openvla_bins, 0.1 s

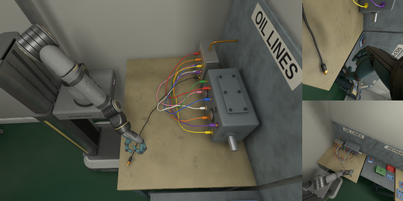R -68 224 725, -11 96 27, 98 14 -11, 11, tips 15 23 91, 15 56 92, 5 36 62. Base. Camera 810, -7 -54 -84

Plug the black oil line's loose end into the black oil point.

124 133 133 130 134 133 35 128 128 128 128 128 128 128 128 128 128 128 128
